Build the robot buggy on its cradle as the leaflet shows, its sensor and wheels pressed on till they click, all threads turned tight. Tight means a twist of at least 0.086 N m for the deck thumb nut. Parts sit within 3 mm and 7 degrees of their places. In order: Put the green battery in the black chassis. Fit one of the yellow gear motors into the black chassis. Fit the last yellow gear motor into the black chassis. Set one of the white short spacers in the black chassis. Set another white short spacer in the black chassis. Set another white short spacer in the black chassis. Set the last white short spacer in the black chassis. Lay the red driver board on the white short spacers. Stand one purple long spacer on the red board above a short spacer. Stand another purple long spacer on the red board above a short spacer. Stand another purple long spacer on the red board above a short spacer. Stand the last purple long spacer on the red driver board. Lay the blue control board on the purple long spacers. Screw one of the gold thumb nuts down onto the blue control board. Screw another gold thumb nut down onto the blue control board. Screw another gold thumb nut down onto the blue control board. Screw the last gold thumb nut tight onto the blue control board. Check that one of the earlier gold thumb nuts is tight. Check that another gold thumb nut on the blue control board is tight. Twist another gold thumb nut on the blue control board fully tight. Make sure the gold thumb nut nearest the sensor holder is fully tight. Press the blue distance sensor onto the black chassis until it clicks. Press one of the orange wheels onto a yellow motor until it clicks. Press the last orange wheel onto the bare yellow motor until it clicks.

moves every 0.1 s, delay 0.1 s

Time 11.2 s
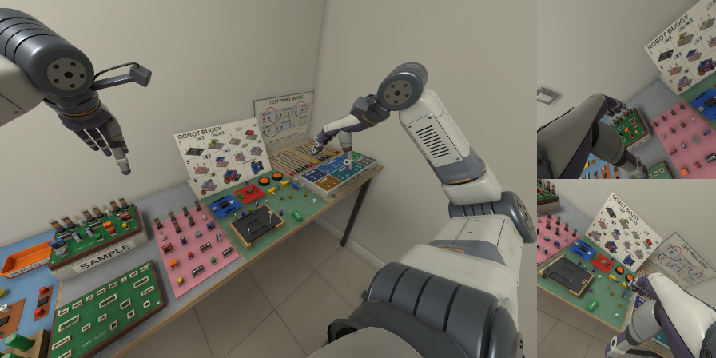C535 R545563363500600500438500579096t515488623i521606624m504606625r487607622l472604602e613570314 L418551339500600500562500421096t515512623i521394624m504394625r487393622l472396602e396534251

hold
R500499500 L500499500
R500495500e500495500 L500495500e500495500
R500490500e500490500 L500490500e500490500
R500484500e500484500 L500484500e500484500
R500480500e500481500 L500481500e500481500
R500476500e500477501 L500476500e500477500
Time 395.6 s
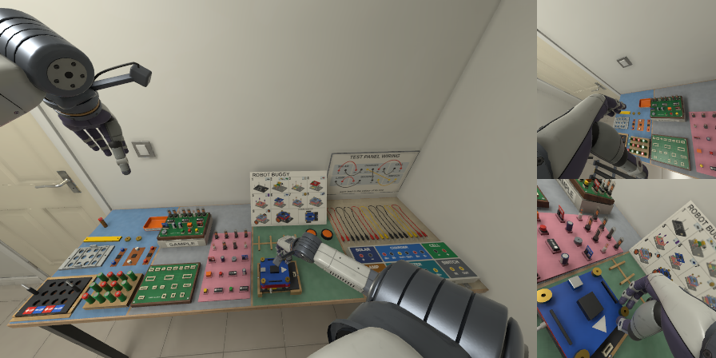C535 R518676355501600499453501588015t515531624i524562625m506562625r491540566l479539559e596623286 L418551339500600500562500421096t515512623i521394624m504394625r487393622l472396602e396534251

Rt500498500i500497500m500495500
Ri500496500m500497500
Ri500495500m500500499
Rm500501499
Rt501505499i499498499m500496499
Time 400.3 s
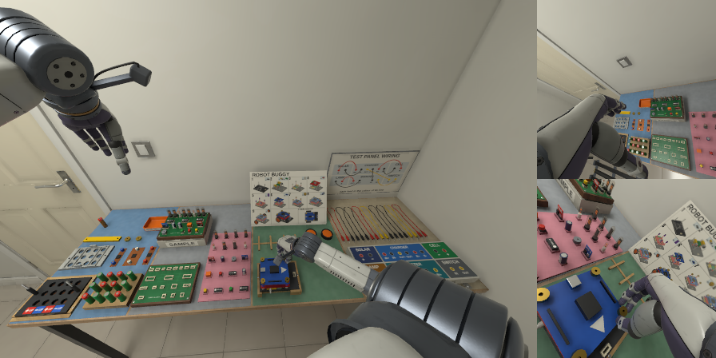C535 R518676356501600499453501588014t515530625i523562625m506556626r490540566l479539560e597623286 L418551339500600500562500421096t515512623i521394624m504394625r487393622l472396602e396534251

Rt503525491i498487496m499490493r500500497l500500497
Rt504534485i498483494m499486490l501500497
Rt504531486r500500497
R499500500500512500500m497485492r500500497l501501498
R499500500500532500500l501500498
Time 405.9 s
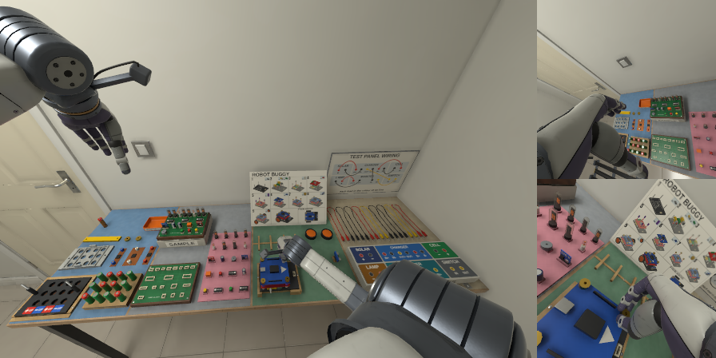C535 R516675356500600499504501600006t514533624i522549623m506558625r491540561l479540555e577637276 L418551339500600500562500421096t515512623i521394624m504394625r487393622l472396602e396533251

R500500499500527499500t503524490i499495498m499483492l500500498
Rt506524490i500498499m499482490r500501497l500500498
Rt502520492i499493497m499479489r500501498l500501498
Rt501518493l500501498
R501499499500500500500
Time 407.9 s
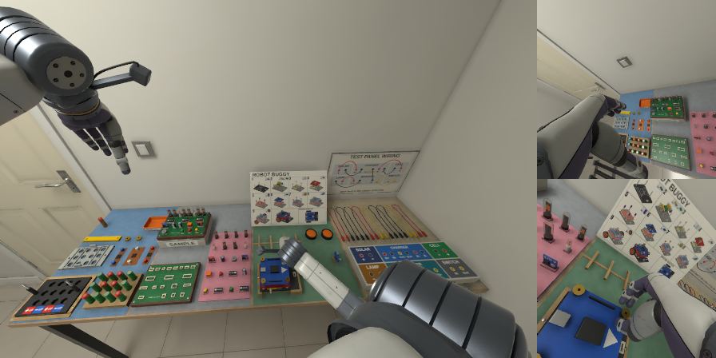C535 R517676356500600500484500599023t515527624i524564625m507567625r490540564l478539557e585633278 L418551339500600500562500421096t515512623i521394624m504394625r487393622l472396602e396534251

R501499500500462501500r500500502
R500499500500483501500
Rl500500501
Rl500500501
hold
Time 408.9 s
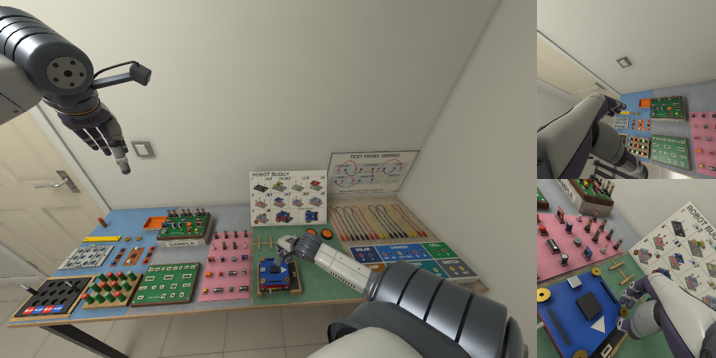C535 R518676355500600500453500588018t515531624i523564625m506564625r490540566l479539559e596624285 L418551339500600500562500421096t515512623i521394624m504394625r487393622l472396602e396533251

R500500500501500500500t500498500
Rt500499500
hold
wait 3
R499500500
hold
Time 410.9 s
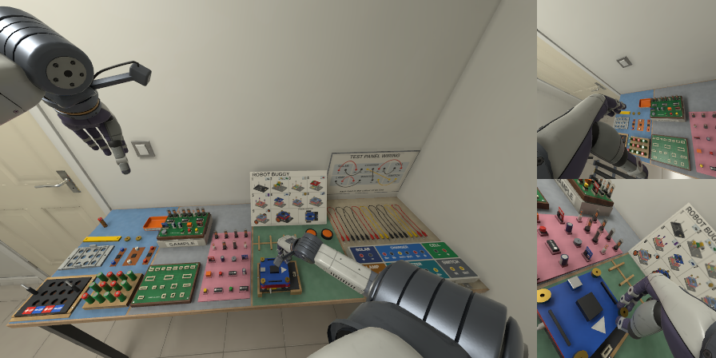C535 R517675355500600501453499588010t515531624i524555626m506558625r490540566l479539559e596624284 L418551339500600500562500421096t515512623i521394624m504394625r487393622l472396602e396533251

R500500500500512500500t502520493l501500497
R500500500500532500500i498490496m499489495r500500497
R500500500500549500500r500500497l501501498e441541469
R500500500500555499500t504521493m499488495r500500497l500500498
R500500500500544499500t507523491i497490496m499485493r500500497l500500498
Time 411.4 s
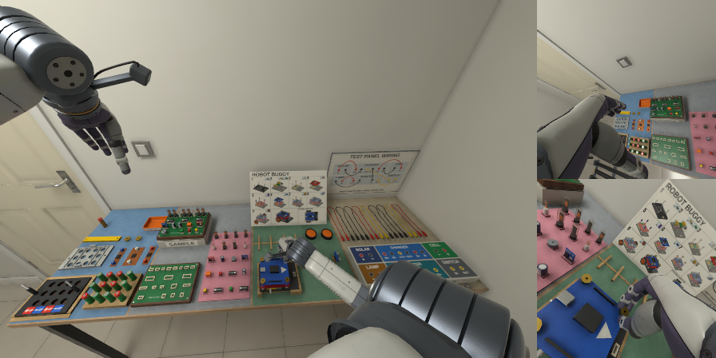C535 R517675355499600500499500600008t511533624i524553625m506559626r491540561l479540555e576638274 L418551339500600500562500421096t515512623i521394624m504394625r487393622l472396602e396533251

R501500500500523499500t509526490m498482491l500500498
Rt508526489m498480489r500501497l500501498
Rm500479489l500501498
Ri498492496m504484492
R500500500500500500500t505524490r499501499l500501499
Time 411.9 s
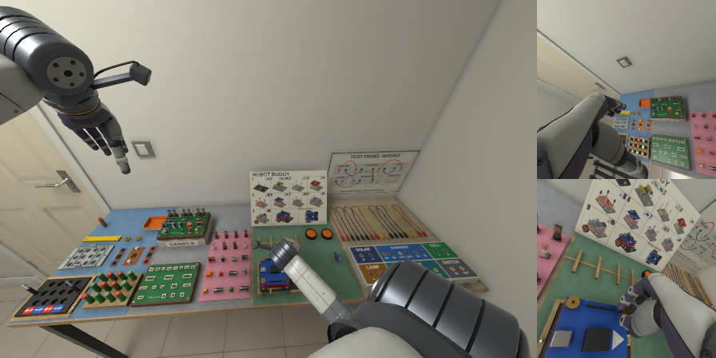C535 R517675355500600501529500596003t514536623i524552624m502557625r491541557l479541552e567641272 L418551339500600500562500421096t515512623i521394624m504394625r487393622l472396602e396533251

hold
hold
Rt505523491i497491496m505483491r500502499
hold
Rt504522491m504483490
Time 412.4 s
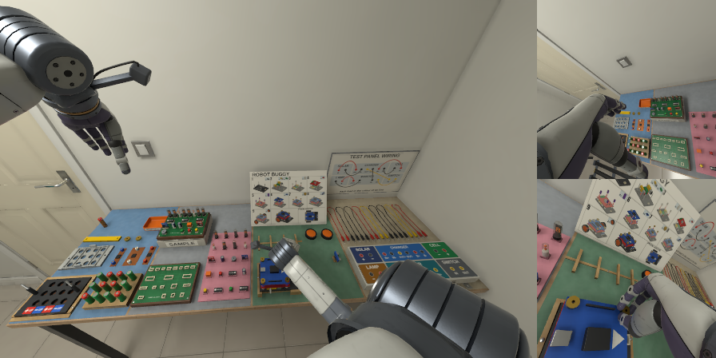C535 R517675355500600501529500596003t514537623i524552624m501556626r490543556l478542551e567641271 L418551339500600500562500421096t515512623i521394624m504394625r487393622l472396602e396533251

Rt502511496i498495498m502491495r500499500
Rt499500500i500499500m497498500
Rt499498499i499501499m495500499
Rt500496499i500503499m498503499
Rt501493500i501511500m500507499r500499502l500499501
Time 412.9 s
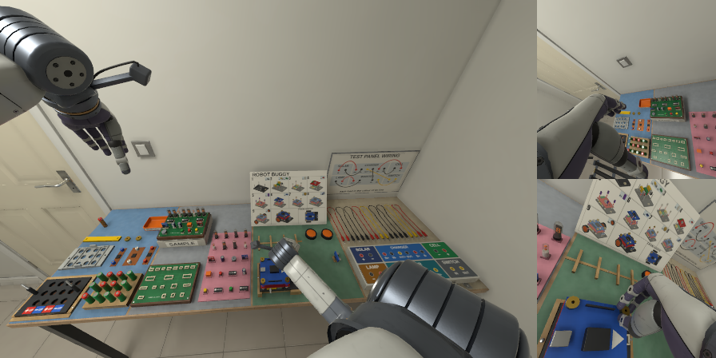C535 R517675355500600501529499596007t513534623i524553624m500559626r490542556l478542551e567641272 L418551339500600500562500421096t515512623i521394624m504394625r487393622l472396602e396533251

Ri500513501m503508500r500499504l501497503
Rt501497501i499512501m504505500l500498505
Ri499504501m503501500r500499506l500500504
R500496500i499499500m503499500l500500503
R500490500t500498501i499500500m502502500r500500504l501499503
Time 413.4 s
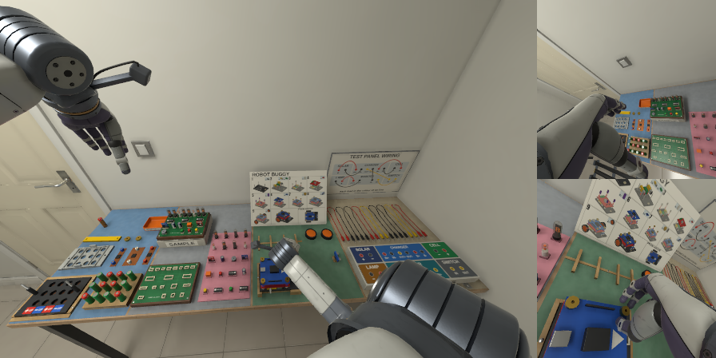C535 R517675355500600500529500596023t515528624i524567625m504566625r490540562l478540556e567641272 L418551339500600500562500421096t515512623i521394624m504394625r487393622l472396602e396533251

R500487500t500496501i500503500m502504500r500500502
R500488500r500500502l500500502
R500492500
hold
hold
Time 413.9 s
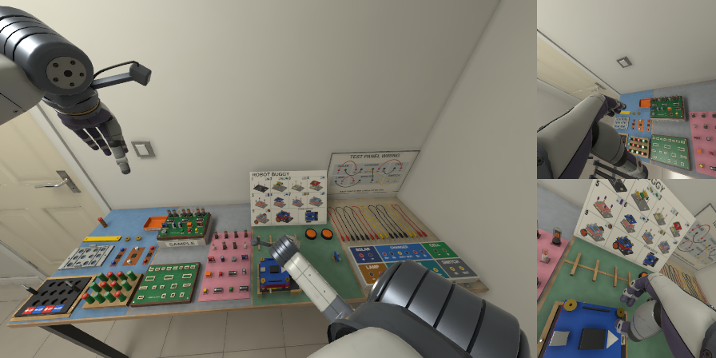C535 R517670355500600501529500596030t515525625i524570625m506570625r490540566l478539560e567641273 L418551339500600500562500421096t515512623i521394624m504394625r487393622l472396602e396533251

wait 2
Rt500495501i499506502m499495497
Rt500483501i497518502m499483485
Rt500472500i494528500m499477468
Rt500470498i493528497m500481459
Rt501479497m501492467
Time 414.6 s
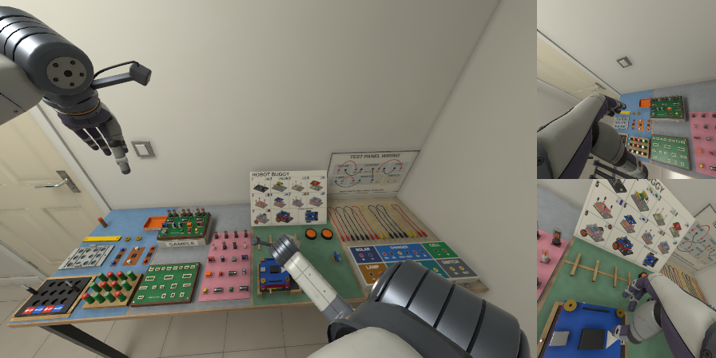C535 R517670355500600501529500596053t514503626i519594627m505548600r490540566l478539560e567641273 L418551339500600500562500421096t515512623i521394624m504394625r487393622l472396602e396533251

Rm501497486
Ri499503499m501499494
Rm500500497
hold
hold
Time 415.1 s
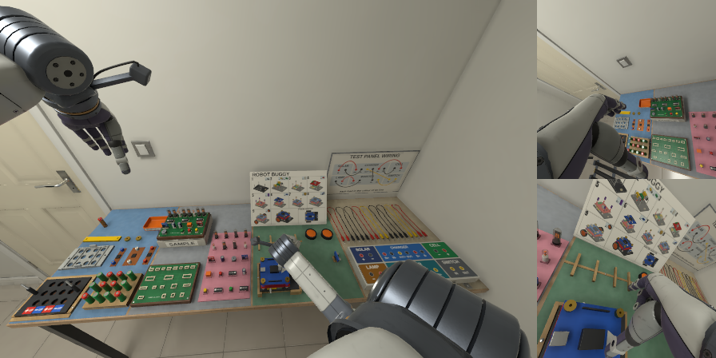C535 R517670355500600501529500596071t515488623i516605624m506543575r490540566l478539560e567641273 L418551339500600500562500421096t515512623i521394624m504394625r487393622l472396602e396533251

R513502503500498500500
R527504505500495500500t500510501i500495501
R542507508500492500500t500516501i500489501
R549508509500491500500t500514501i500487501e547480494
R554509510500491500500t499511500i499487500
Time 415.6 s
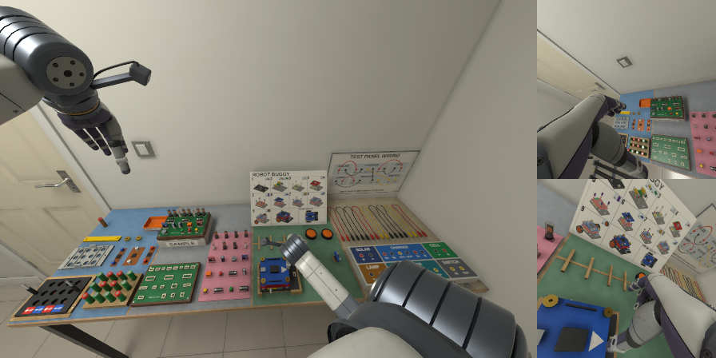C535 R529672357500600500521500598055t516501625i516596625m506543574r490540566l478539560e581636271 L418551339500600500562500421096t515512623i521394624m504394625r487393622l472396602e396533251

R554509510500490500500t499505500i499487500
R552509510500490500500t500506500i500494500
R552509510500491500500t500501500i500499500
R553509510500491500500t501508500i501493500m500500499r500500499l501500499
R553509510500490500500t500503500i500498500m500501500r499500500l501500500
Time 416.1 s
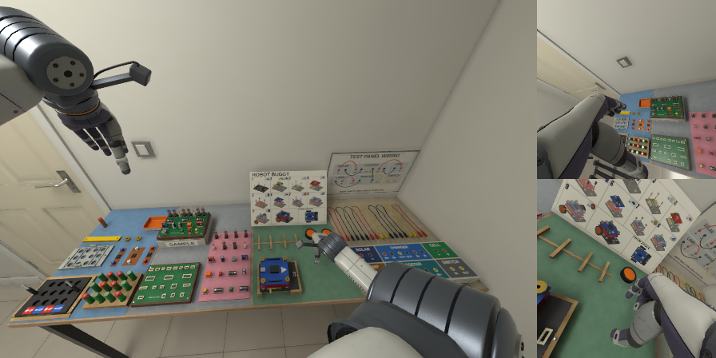C535 R556677363500600500505500600040t515509625i515584625m506543574r490540566l478539560e602622269 L418551339500600500562500421096t515512623i521394624m504394625r487393622l472396602e396534251

R551510509501490500500t500509499i500490499m500500499r500500499l500500499e532466504
R546511509501492500500t500499500i500502500m500500501r500500501l500500501
R534512506500494500500t500498500
R521511504
R509508501
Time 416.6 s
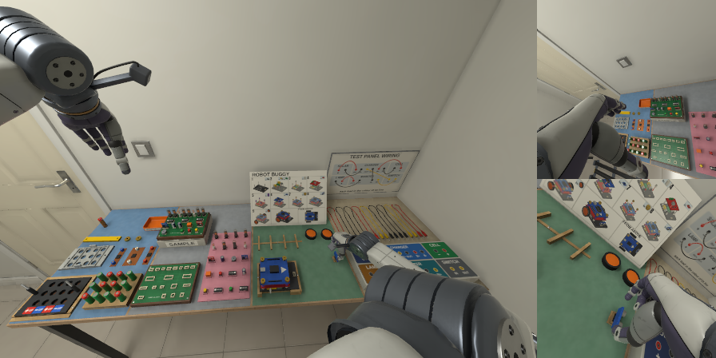C535 R578682368500600500490500599035t515513624i515581625m506544575r490540566l479539560e613608272 L418551339500600500562500421096t515512623i521394624m504394625r487393622l472396602e396533251

hold
hold
R500500500
R500500500500499500500
hold
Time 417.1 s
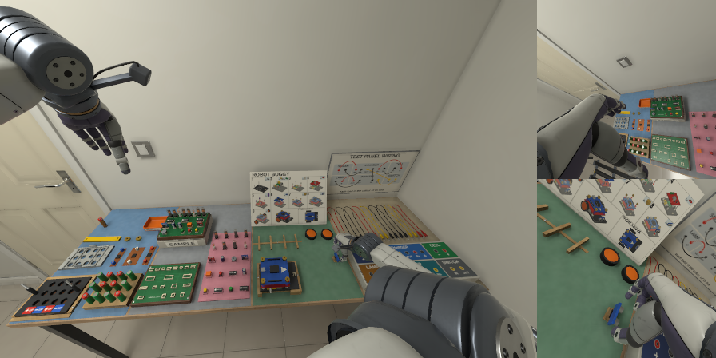C535 R580684368500600500490500599036t515512624i515582625m506544575r490540566l479539560e613608272 L418551339500600500562500421096t515512623i521394624m504394625r487393622l472396602e396533251

hold
R499506500
R499512500
R499515500
R500515500500501499500t500505500i500495500
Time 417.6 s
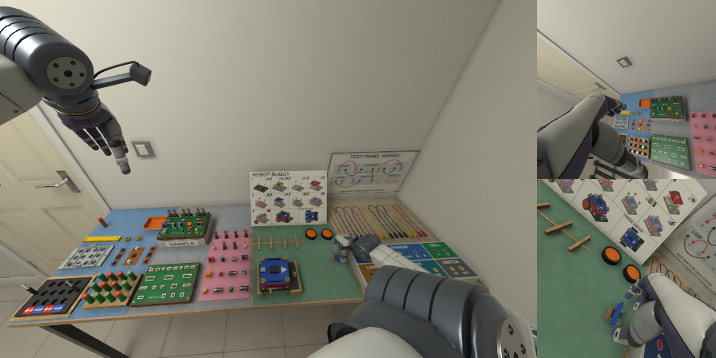C535 R580687368500600500489500599036t515512624i515582625m506544575r490540566l479539560e612610272 L418551339500600500562500421096t515512623i521394624m504394625r487393622l472396602e396533251

R500511500
R500506500500500500500t500505500i500495500
Rt500504500i500495500
R500500500t500504500i500495500
Rt500504500i500495500
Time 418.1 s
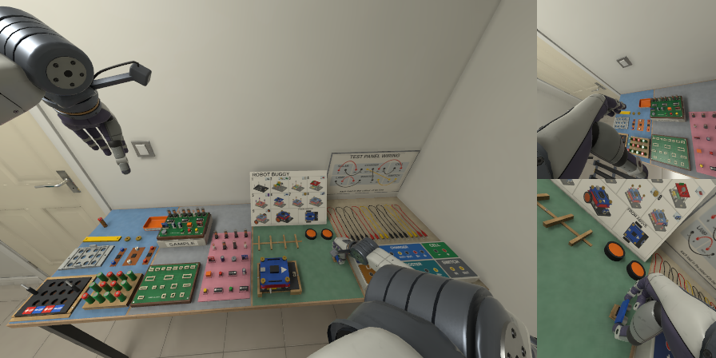C535 R579691368500600500490500599027t515518625i515575625m506544575r490540566l479539560e611612273 L418551339500600500562500421096t515512623i521394624m504394625r487393622l472396602e396533251

Rt500504499m500500499r500500499l500500499
Rt500513498i501488498m500500497r500500497l500500498
Rt501521495i502480495l501500497
Rt502522495i503478494m500500497r500500497
Rt502524494i503476493m500500497r500500497l501501497
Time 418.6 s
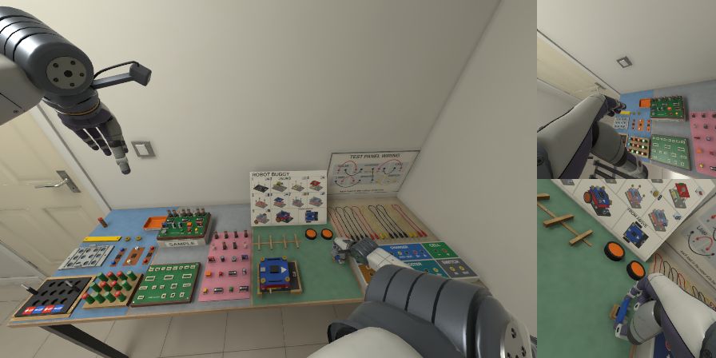C535 R580691368500600500490500599024t515520624i515573625m506544572r490540563l479539557e611612272 L418551339500600500562500421096t515512623i521394624m504394625r487393622l472396602e396533251

Rm500500497r500500497
R499493500i502477494m500500497r500500497l500500498
R497482499m500500497r500500497l500500498
R489475495
R476475489500501499500m500500497r500501497l500501498
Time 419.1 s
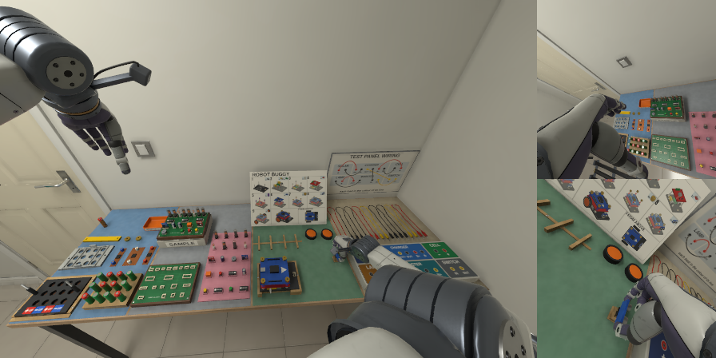C535 R578685367500600500490500599023t515520624i515573625m506544567r490540559l479540554e612610271 L418551339500600500562500421096t515512623i521394624m504394625r487393622l472396602e396533251

R463480485
R455488482500501499500m500500497l500501498
R452495481
R450498480500501498500m500501498r499501499l500501499e478523493
R449497479
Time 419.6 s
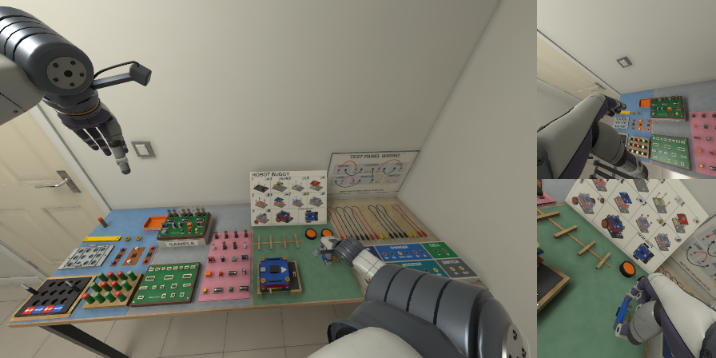C535 R556679358503600500491500600024t515520624i515573625m506544563r490541557l478541551e604620265 L418551339500600500562500421096t515512623i521394624m504394625r487393622l472396602e396533251

R450497479
R451498479499500499500r500502499
R453499481499501498500
R460502484
R473507489
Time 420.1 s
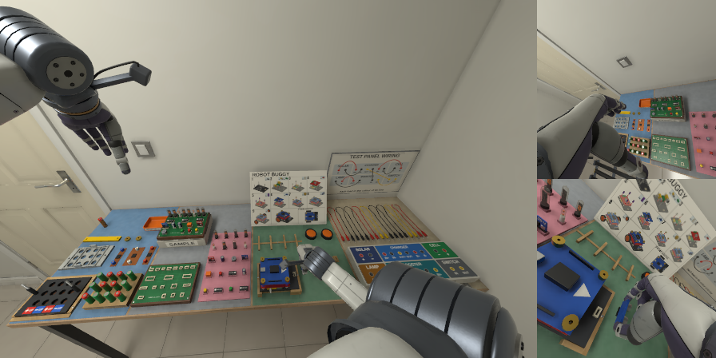C535 R532678347505600500493500600024t515520624i515573625m506545562r490543556l478542551e589631263 L418551339500600500562500421096t515512623i521394624m504394625r487393622l472396602e396533251

R485508493
hold
hold
hold
hold
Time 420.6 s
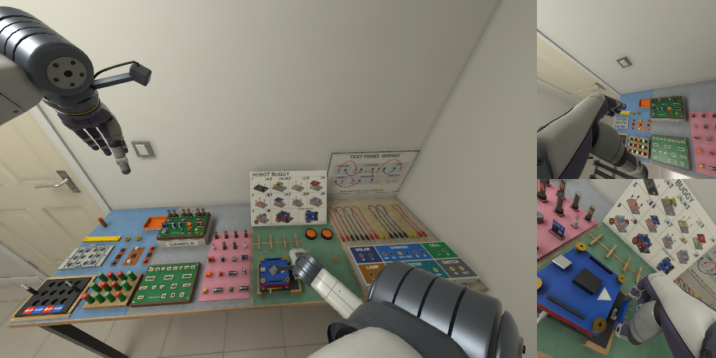C535 R528680345505600500493501600024t515520624i515573625m506545562r490543556l478542551e586633262 L418551339500600500562500421096t515512623i521394624m504394625r487393622l472396602e396533251

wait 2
R500501500
R500502500500498500500
R499503500499498501500
R500503500
R500503500
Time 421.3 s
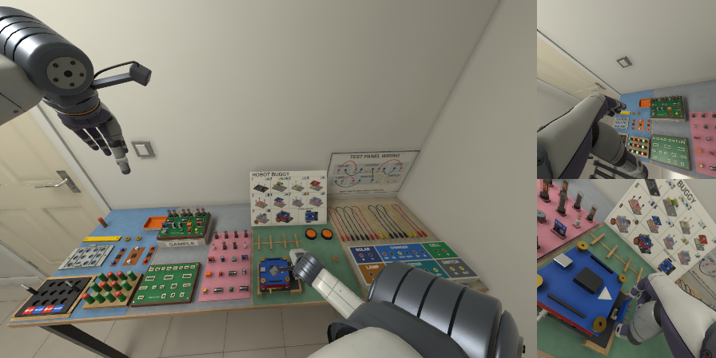C535 R528681345505600499491501600024t515520624i515573625m506545562r490543556l478542551e587633262 L418551339500600500562500421096t515512623i521394624m504394625r487393622l472396602e396533251

R500503500
R500503500
R500503500
R500503500
R500504500
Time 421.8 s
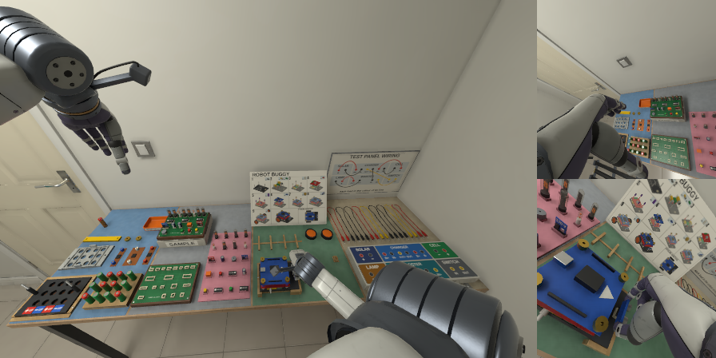C535 R528683345504600499491501600024t515520624i515573625m506545562r490543556l478542551e587633262 L418551339500600500562500421096t515512623i521394624m504394625r487393622l472396602e396533251

hold
hold
hold
R500502500t503535489i505466488m500500501r500500501
R500505500t505543483i507458482
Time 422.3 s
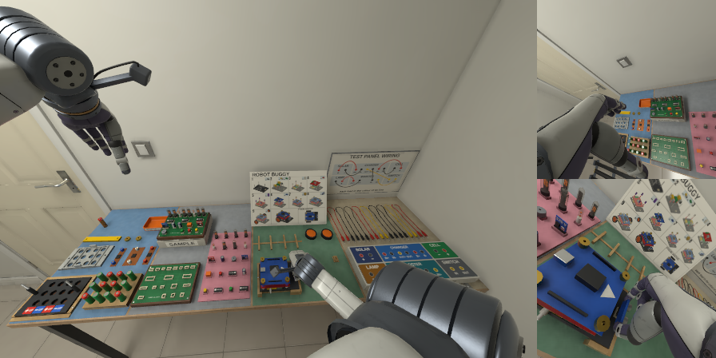C535 R528683345504600499491501600024t515520624i515573625m506545562r490543556l478542551e587633262 L418551339500600500562500421096t515512623i521394624m504394625r487393622l472396602e396533251

R500507500t505544482i508458481
R500508499t505545481i508458481r500500499
R500510500m500500499
R500511500
R500511501
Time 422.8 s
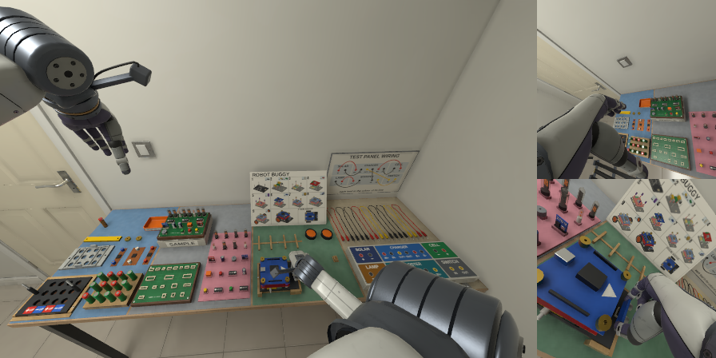C535 R528685346504600500491501600023t514521624i514573625m506545563r490543556l478542551e586633262 L418551339500600500562500421096t515512623i521394624m504394625r487393622l472396602e396534252

hold
hold
R500507500t505542483i507460483
R500503500t504537487i506464487
R500501500t504533489i506467489e504498503
R499498500500499500500t503531490i504469490e504498503
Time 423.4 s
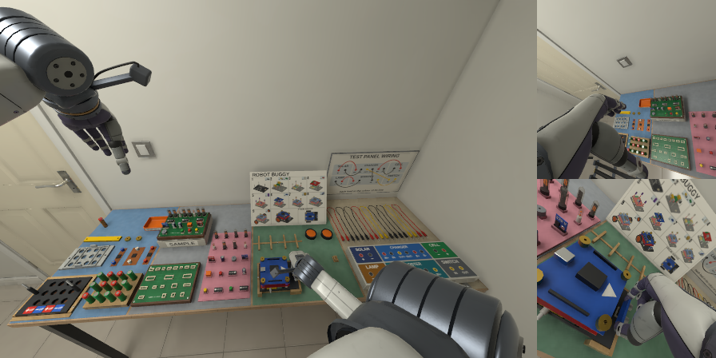C535 R528684346504600500491501600023t515521624i517573625m506545562r490543556l478542551e587633262 L418551339500600500562500421096t515512623i521394624m504394625r487393622l472396602e396534252

R498497500t501529491i498471490
R501495505t503522494i496496499
R502497506t505519495i499499500
Rt506518495i500499500
hold
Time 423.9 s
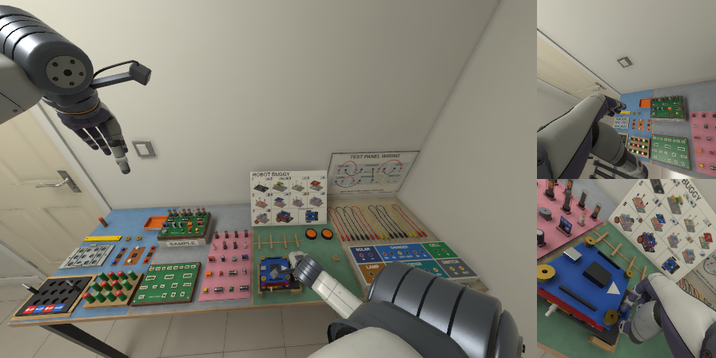C535 R528683344504600499490502599005t511528623i519549619m506545562r490543556l478542551e588632262 L418551339500600500562500421096t515512623i521394624m504394625r487393622l472396602e396533252

Rt506525493i500494498
hold
Rt506524493i500494498
hold
hold
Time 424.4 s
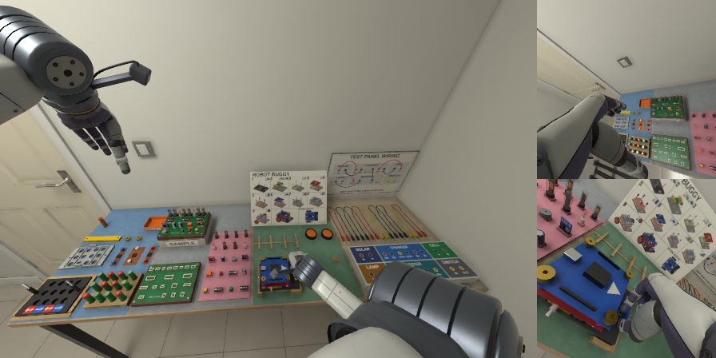C535 R527683344504600499490502599004t510528624i518549620m506545562r490543556l478542551e588632262 L418551339500600500562500421096t515512623i521394624m504394625r487393622l472396602e396533252

R502499506t506520494i500498499m500500501r500500501
R500499506t506507498i499511503m500500502r500499504l501498502
Rt505491501i498526505m500499507r500497508l501498505
Rt504486501i497530505m500499510r500498505l501498507
Rt504486500i498529503l500499506
Ri498521500m500500505r500500502
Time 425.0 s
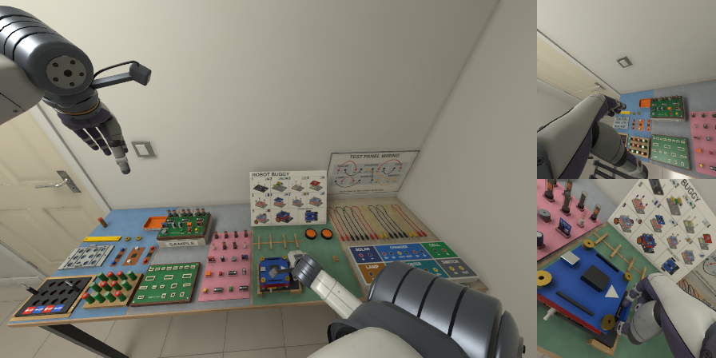C535 R527683345504600500490501599025t514517625i516572625m506543571r490540562l479539557e587633262 L418551339500600500562500421096t515512623i521394624m504394625r487393622l472396602e396533251

Rt500497500i499509500
Rt499500500i500498500r500500502
R500500499i500494500r500500502
R502501500500500501500t500502500i500494500
R505502500500501503500t500505500i500498500
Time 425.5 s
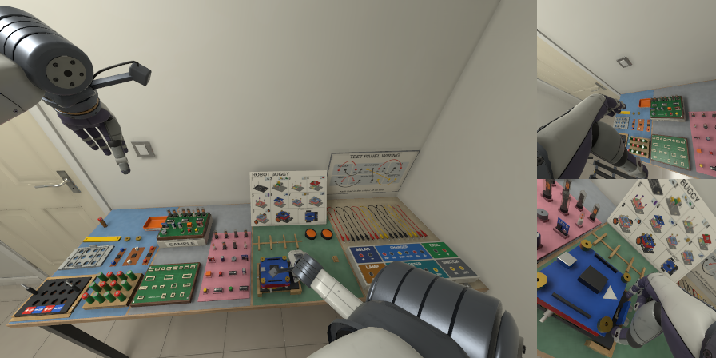C535 R527683345504600500490501600035t515512624i515582625m506543574r490540565l478539559e587633262 L418551339500600500562500421096t515512623i521394624m504394625r487393622l472396602e396533251

R506502500500501504500t501510499i501494500m500500498r500500499l500501499
R504500500t500502500i500496500m500501500r499500500l501500500
Rt500497500i500500501m500500501r500500501
Ri500503500r500500501l500500501
Rt500503500i500501500
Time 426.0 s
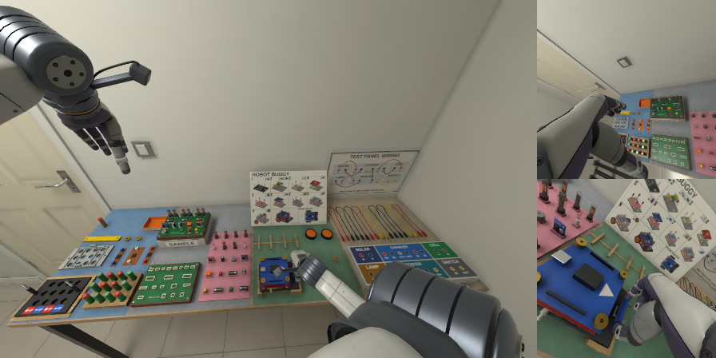C535 R529683345500600500491500600030t515516624i515578626m506544574r490540566l479539559e588632261 L418551339500600500562500421096t515512623i521394624m504394625r487393622l472396602e396533251

Ri500499500
Ri500499500
Rt500504500i500501500
Rt500502500i500497500
Rt501507499i501490499m500500498r500500498l501500498
Rt501513498i501485498m500500497r500500497l501500497
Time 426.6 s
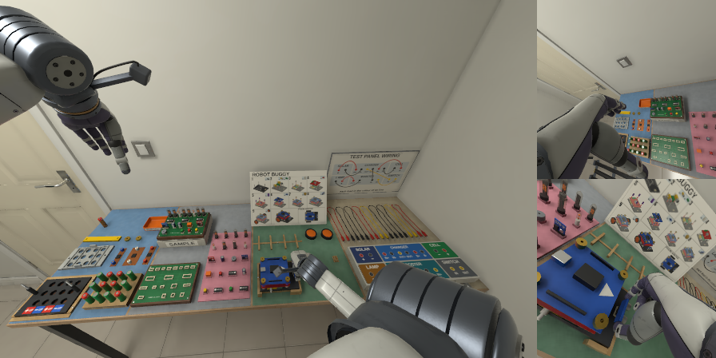C535 R529683345500600500491500600026t515520624i515577625m506543574r490540566l478539560e589632261 L418551339500600500562500421096t515512623i521394624m504394625r487393622l472396602e396533251

Rt501514497i501486497m500500497r500500497
Rt501516497i502484497m500500497r500500497l501500497
Rt501517497i502485497m500500497r500500497
Rm500500497r500500497l501500498
Rm500500497r500500497l500500498
